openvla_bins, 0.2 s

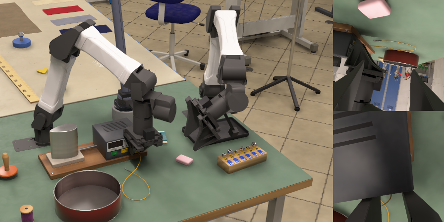R -92 118 1695, -2 88 47, 88 -21 43, 32. L 76 87 1638, -80 60 6, 31 49 -81, 75. Camera 956, 3 -88 -48

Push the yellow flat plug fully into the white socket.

129 126 126 126 128 127 109 128 128 128 128 128 128 255
